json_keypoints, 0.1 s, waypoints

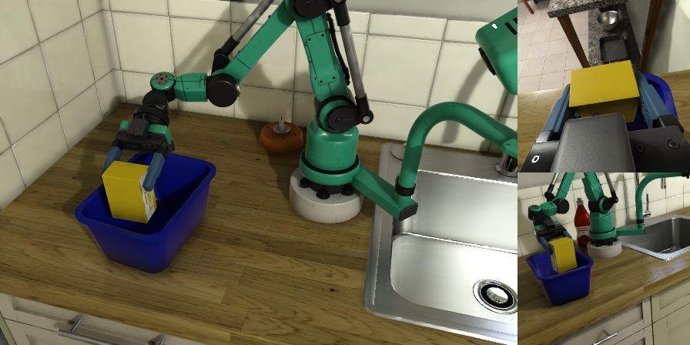R 363 -49 163, 65 62 -44, 69 -72 0, 60. Camera 504 546 587, -44 -69 -58, -84 53 0
{"arm": {"points": [284.9, -123.2, 215.6, 335.5, -20.0, 163.0, 390.5, -77.5, 163.1]}}

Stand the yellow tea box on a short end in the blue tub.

{"arm": {"points": [285.7, -123.2, 143.7, 335.5, -19.6, 91.0, 390.8, -77.3, 90.4]}}
